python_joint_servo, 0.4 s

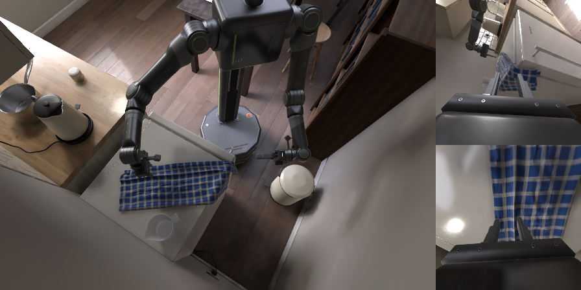R joints 12 57 75 61 -93 84, 447 -573 64, 1 10 -99, 100 -6 0, 37. L joints 31 -3 50 79 -94 4, 507 -45 56, -26 -95 -16, -21 22 -95, 37. Torso joints 800. Camera 836 -354 1103, -38 11 -92, 25 97 1
right.servo_j([0.213, 0.993, 1.301, 1.070, -1.631, 1.467])
right.gripper.move(0.037)
left.servo_j([0.544, -0.056, 0.875, 1.384, -1.646, 0.077])
left.gripper.move(0.037)
torso.move(0.800)

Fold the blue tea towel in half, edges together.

right.servo_j([0.246, 0.851, 1.473, 1.018, -1.722, 1.683])
right.gripper.move(0.040)
left.servo_j([0.544, -0.056, 0.876, 1.384, -1.646, 0.077])
